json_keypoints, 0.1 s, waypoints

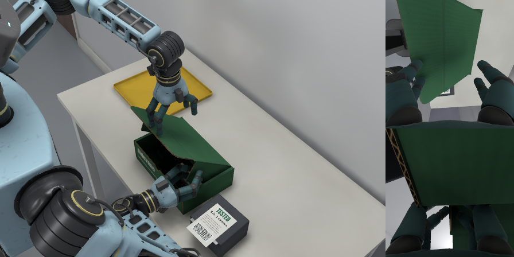R 449 -90 128, 100 -7 5, 7 99 8, 0, tips 19 -6 131, 19 7 131, -19 7 131, -19 -7 130. L 451 18 269, 7 0 -100, 100 0 7, 96, tips 19 56 131, 19 -56 131, -19 -56 131, -19 56 131. Base. Camera 23 -629 1020, 42 56 -72, 80 -60 1
{"right": {"points": [329.8, -81.5, 121.9, 448.7, -100.0, 127.4, 450.0, -80.1, 128.9], "thumb": [18.5, -6.5, 130.7], "index": [18.6, 7.3, 130.6], "middle": [-18.6, 7.4, 130.6], "ring": [-18.6, -6.6, 130.0]}, "left": {"points": [442.5, 17.2, 389.0, 508.5, 17.7, 273.4, 393.2, 17.6, 265.3], "thumb": [18.6, 56.0, 130.9], "index": [18.6, -55.7, 131.3], "middle": [-18.6, -55.8, 130.8], "ring": [-18.6, 55.7, 131.3]}, "base": [0.0, 0.0, 0.000]}

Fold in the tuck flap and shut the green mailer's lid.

{"right": {"points": [330.5, -80.5, 122.2, 449.3, -99.3, 127.1, 450.7, -79.4, 128.6], "thumb": [18.6, 3.9, 126.1], "index": [18.6, -7.4, 123.2], "middle": [-18.6, -7.7, 123.1], "ring": [-18.6, 7.1, 122.6]}, "left": {"points": [419.2, 12.9, 346.4, 485.7, 12.4, 230.9, 369.8, 12.0, 222.6], "thumb": [18.6, 56.5, 131.5], "index": [18.6, -56.1, 131.2], "middle": [-18.6, -57.0, 130.8], "ring": [-18.6, 56.6, 131.2]}, "base": [0.3, 0.3, 0.000]}
